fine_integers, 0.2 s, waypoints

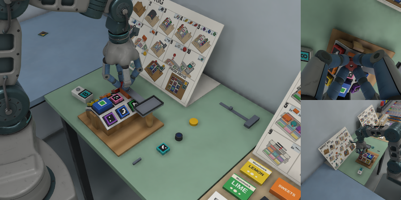R 472 110 119, 0 -1 -100, -40 -91 0, 18, tips 0 -18 157, 19 0 157, 0 19 158, -18 0 157. Base. Camera 16 -527 747, 49 55 -67, 74 -67 -1
47157,10963,11874,30693,-6492,90,1769,0,-1752,15679,1875,0,15710,0,1918,15756,-1802,0,15733,0,0,0

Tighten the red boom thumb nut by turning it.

47155,10978,11868,30852,-5687,93,297,0,-1302,15429,1176,0,15311,0,1117,15256,-1052,0,15333,-3,0,5
